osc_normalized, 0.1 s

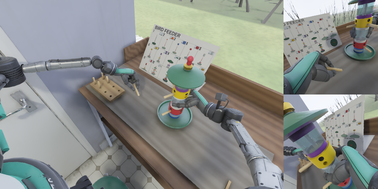R 581 0 1075, -45 80 -39, 87 49 1, 42, tips 16 16 124, 24 71 125, 6 75 125, -10 44 56, -22 42 51. L 534 218 1034, 1 -48 -88, -95 26 -15, 0, tips 19 -40 124, 18 -62 126, 6 -44 74, -10 -40 66, -21 -39 60. Base. Camera 200 -159 1538, 48 47 -74, 69 -73 -1

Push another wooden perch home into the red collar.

[0.000, 0.000, 0.000, 0.000, 0.000, 0.000, 0.43, 0.000, 0.000, 0.000, 0.000, 0.000, 0.000, 0.000, 0.000, 0.000, 0.000, 0.000, 0.000, 0.000, 0.000, 0.000, 0.062, -0.098, -0.012, -0.123, 0.055, 0.025, 1.00, 0.000, 0.000, 0.000, 0.000, 0.000, 0.000, 0.000, 0.000, 0.000, 0.000, 0.000, 0.000, 0.000, 0.000, 0.000, 0.000, 0.000, 0.000]
